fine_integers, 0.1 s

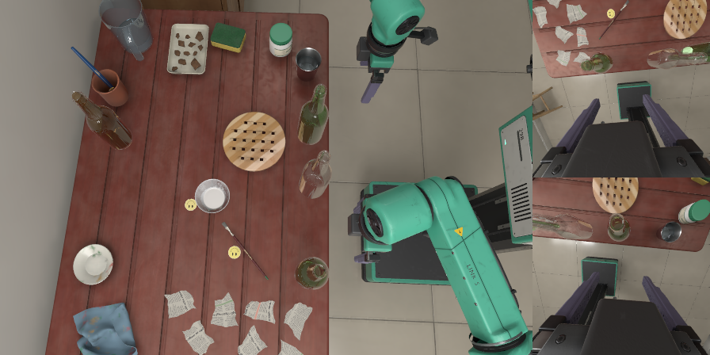R 413 -218 293, 0 0 -100, 0 -100 0, 80. L 440 124 327, 0 0 -100, 0 -100 0, 80. Camera 605 219 1080, 2 -26 -97, -100 -4 -1
41279,-21848,29301,-31408,-28,6,8000,44018,12384,32721,31408,1,-47,8000

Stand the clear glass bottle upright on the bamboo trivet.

41270,-21851,29277,-31413,-17,5,8000,44112,11263,32545,31421,2,895,8000
